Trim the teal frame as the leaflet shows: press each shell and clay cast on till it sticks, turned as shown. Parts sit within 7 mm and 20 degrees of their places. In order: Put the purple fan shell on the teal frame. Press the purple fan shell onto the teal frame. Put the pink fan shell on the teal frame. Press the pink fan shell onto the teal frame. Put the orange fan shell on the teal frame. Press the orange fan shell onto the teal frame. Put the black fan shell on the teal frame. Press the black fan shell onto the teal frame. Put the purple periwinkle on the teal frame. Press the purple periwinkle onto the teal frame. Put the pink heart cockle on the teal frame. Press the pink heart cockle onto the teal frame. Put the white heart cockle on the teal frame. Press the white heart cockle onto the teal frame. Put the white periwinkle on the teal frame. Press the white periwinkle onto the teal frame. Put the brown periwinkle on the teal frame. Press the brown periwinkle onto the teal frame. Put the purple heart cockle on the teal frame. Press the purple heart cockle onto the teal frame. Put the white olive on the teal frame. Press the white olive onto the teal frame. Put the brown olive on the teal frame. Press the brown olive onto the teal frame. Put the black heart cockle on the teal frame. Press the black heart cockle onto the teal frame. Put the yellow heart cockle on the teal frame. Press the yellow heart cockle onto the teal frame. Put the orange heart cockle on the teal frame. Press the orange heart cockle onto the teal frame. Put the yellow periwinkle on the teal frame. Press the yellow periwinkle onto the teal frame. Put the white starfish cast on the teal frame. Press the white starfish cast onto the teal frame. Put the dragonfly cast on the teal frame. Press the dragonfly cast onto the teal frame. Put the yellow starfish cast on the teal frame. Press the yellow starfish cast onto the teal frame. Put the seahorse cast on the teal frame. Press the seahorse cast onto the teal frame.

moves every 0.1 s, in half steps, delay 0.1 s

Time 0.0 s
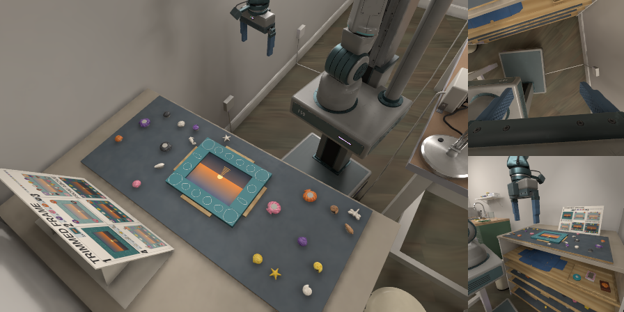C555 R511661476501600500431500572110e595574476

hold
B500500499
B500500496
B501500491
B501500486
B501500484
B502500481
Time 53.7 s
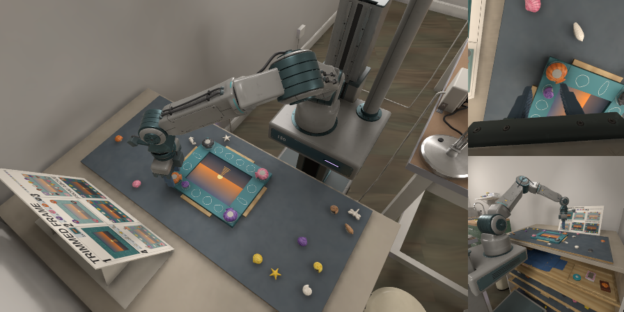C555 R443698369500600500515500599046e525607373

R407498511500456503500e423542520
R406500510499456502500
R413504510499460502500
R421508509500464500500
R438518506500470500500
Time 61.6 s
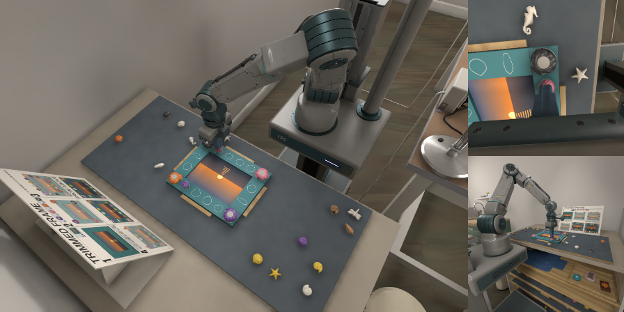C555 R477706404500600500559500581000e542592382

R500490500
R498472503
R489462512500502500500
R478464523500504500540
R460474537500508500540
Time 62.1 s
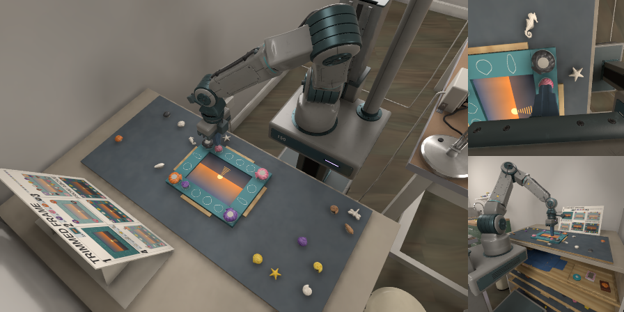C555 R475701405500600500559500580000e544590384

R445482551500510500533
R429490565500512500500e428522503
R421494573500514500500e415530507
R416498577500516500500e410534513
R418500576500516500500e411536519
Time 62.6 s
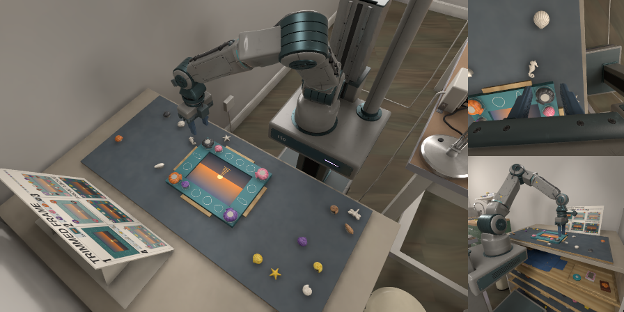C555 R459697420500600500567500574046e530594386

R422502572500514500500
R431508563500512500500
R446518549500510503500
R461526536500508503500
R478520519
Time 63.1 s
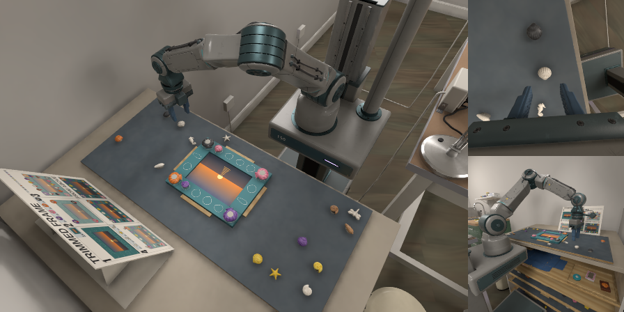C555 R442700435500600500575500566046e510603392

hold
hold
hold
hold
R501528498
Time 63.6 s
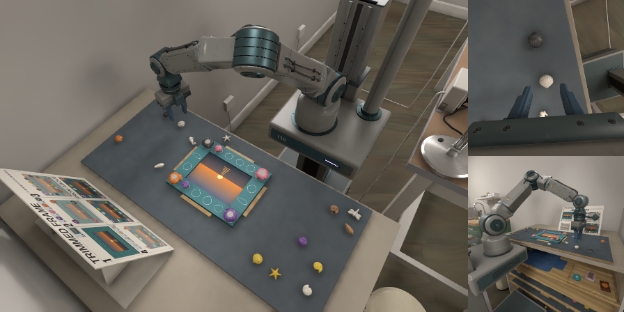C555 R440702437500600500576500565046e506605393

R501554498
R501560498e476530492
R500542500
R503522500
R500508500
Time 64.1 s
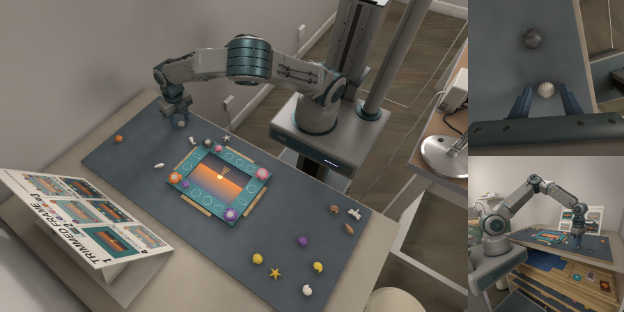C555 R440713437500600500576500565046e502610392

R500502500
hold
R500500500500500500460
R500500500500500500460
R500500500500500500463
hold
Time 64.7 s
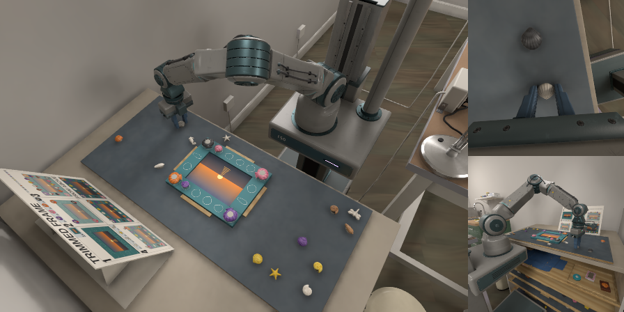C555 R440713437500600500576500565027e502610392

hold
hold
R500480500
R501460498500498500500
R505442486500490500500
R513438470501480498500
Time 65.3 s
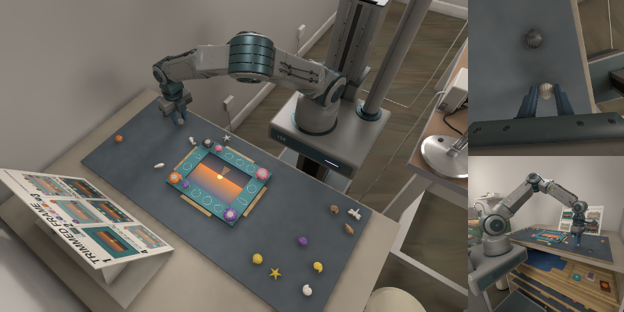C555 R440709436500600500576500565027e504608392

R521446446501466498500
R528462426500454500500
R534476408500442500500e563468482
R538486396500434500500e563472479
R538494389500432500500
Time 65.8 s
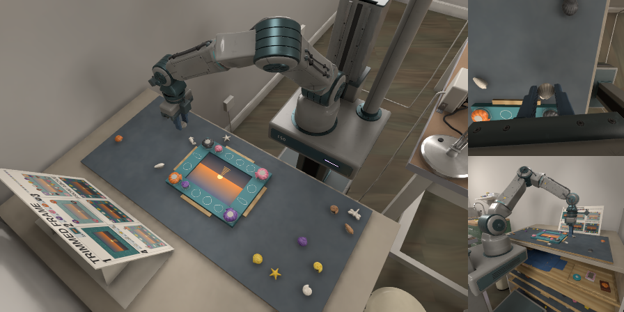C555 R447697419500600500545500589027e517598390

R538498389500430500500
R538500391500430500500
R540500390498430499500
R540500390498430499500
R540500390500430500500e537494487
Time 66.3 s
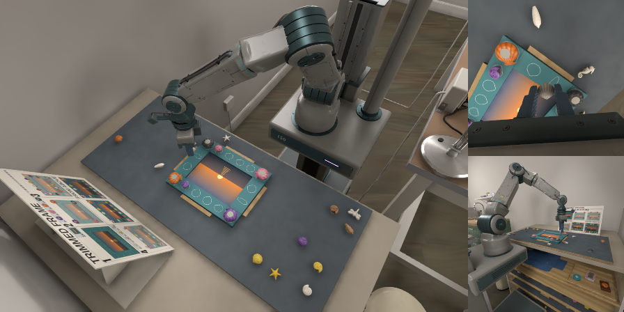C555 R457697391500600500485500599027e531593387

R540500390500430500500
R540500390500432500500
R535500399500436500500
R531498408500442500500
R526500427500454500500
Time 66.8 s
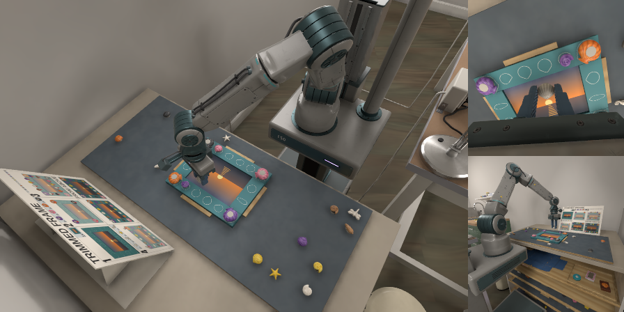C555 R466697367500600500436500577027e539592384

R518500449498468499500
R509500474497482500500
hold
R500500500
R500500500
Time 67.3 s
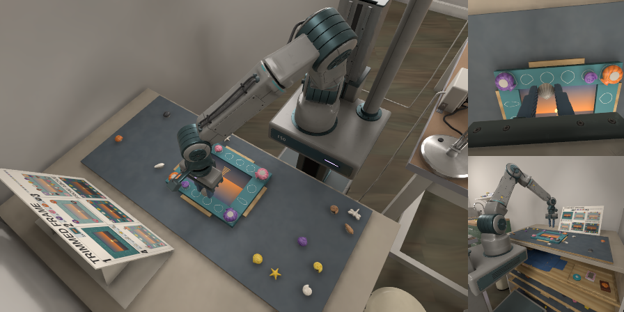C555 R470697355500600500418500558027e540592383

hold
hold
R499524502500500500509
R496550502e486524475
R497558500e484528471
R498546499e486522479
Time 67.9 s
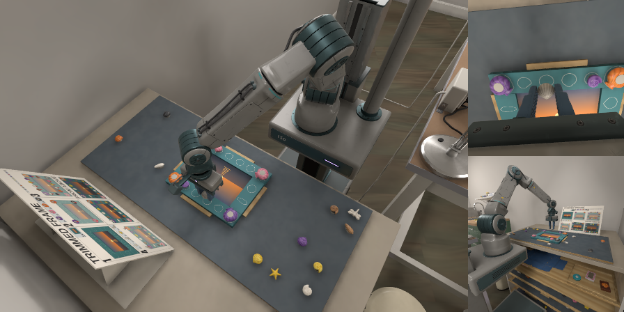C555 R470704356500600500419500558028e539594381

R500532500500500500509e488512489
R499522502
R500510500
R502504501500500500510
R502504501502500501508
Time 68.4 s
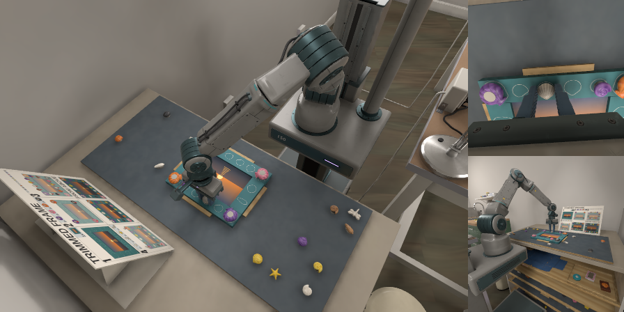C555 R470710355500600500419500558039e536597377

hold
R500498500500500500500
hold
hold
hold
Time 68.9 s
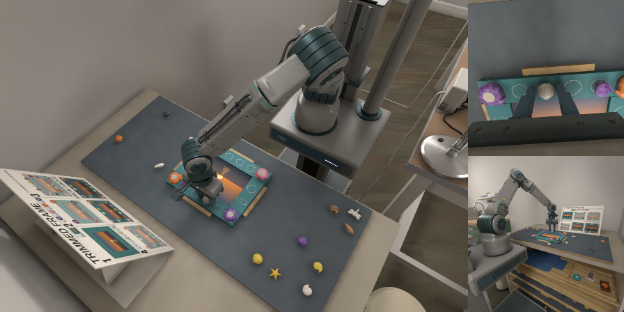C555 R470710355500600500419500558036e537598377

hold
R500480500
R500464500
R500468500
R499486502500502500464
R500498500
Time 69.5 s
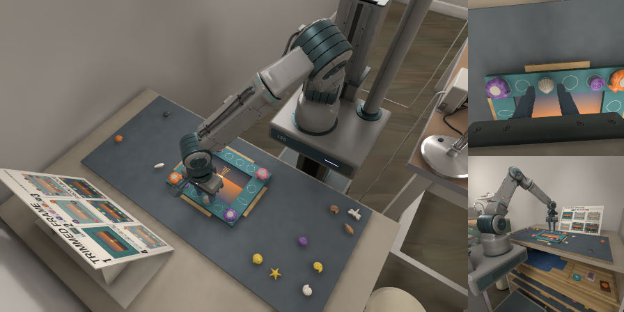C555 R470705356500600500419500558034e538595379

R500502500500500500500
R500508500
R500510500
R500512500
R500510500
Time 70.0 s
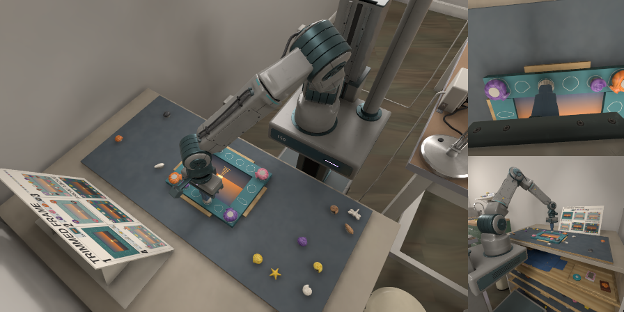C555 R470706355500600500419500558000e538596379

R500508500
hold
hold
R500486500
R501468498
R509460492
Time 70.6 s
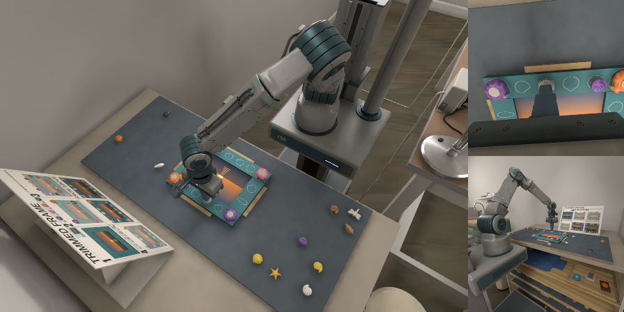C555 R470705355500600500419500558000e538596379

R523466480500500500540
R540476463500500500540
R555482446500498500538
R569488434e547498487
R576494427e550504483
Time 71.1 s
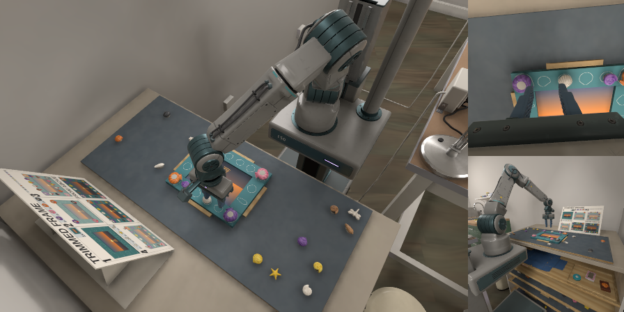C555 R479698347500600500418500558041e544592381

R580498422e549506481
R580500422e546508482
R580500422e544508481
R582500424e542512481
R582500424500498497500e540514480
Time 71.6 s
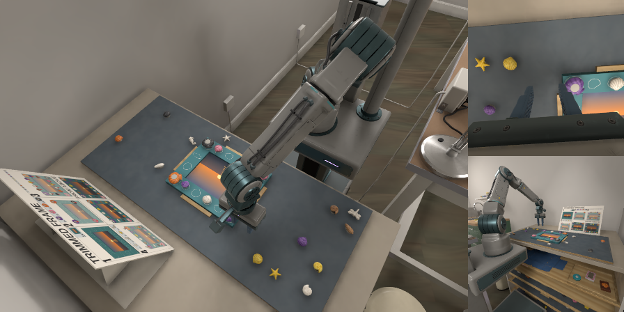C555 R499697328499600500418499558041e557594376

R580500422
R580500422500498500500
R582500424
R582500424
R579500424
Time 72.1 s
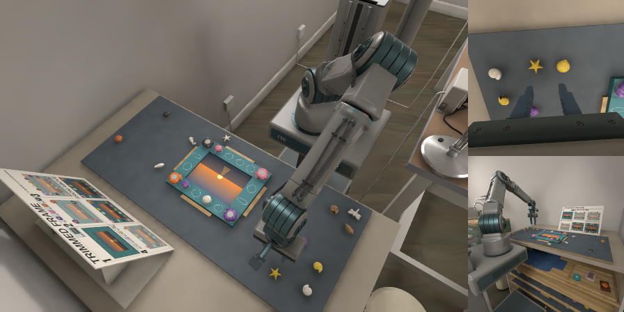C555 R520697308500600500418499557041e567598371

R574504428e533532472
R568508436498498499500e530534473
R553518449
R537526463
R519522482
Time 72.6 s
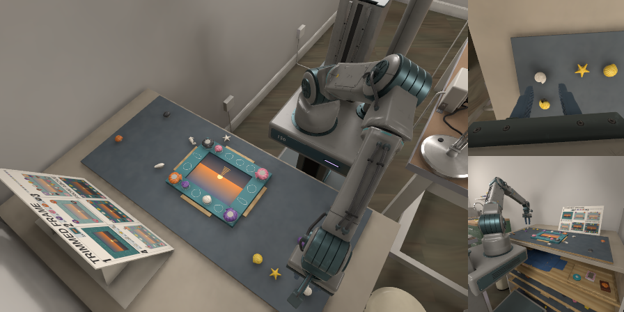C555 R537700292500600500417500556041e575606365

hold
R500500500500500500500
hold
hold
R497528500500476500500
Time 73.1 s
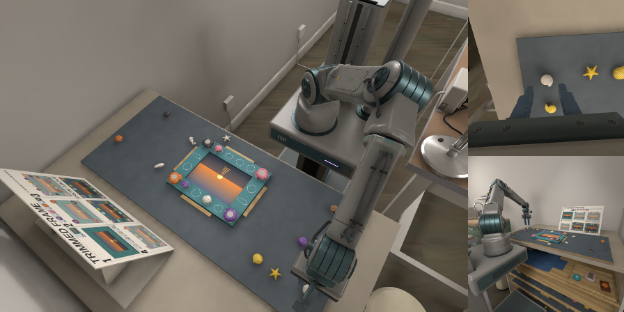C555 R538702291500600500417500556041e576608363

R496554502500458500500
R496560502500464500500
R500542500500484500500
R500520500
R500508500500500500460
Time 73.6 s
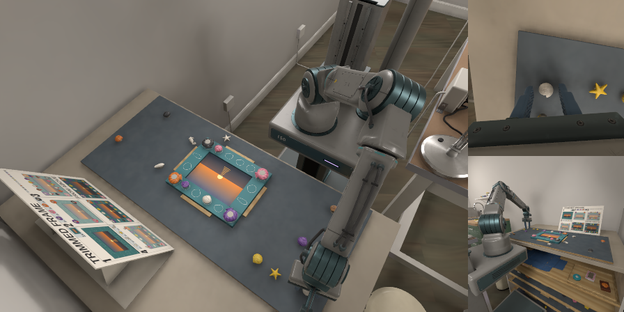C555 R538713291500600501407500537041e573611360

hold
R500500500
R500500500
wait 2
R500480500
R498460503500498500500
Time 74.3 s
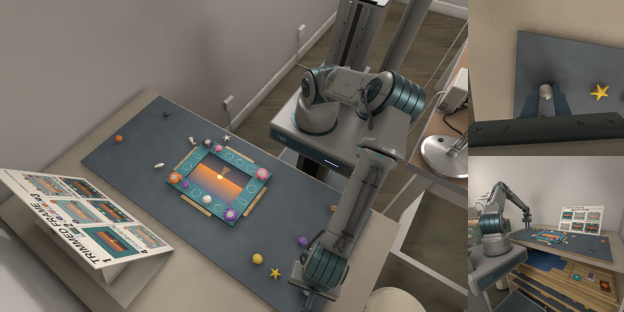C555 R538713291500600500407500537022e573612360

R494440515498496499500
R487440530500492500500
R478448553500486500500e498450543
R471460573500480500500
R463476590500476500500
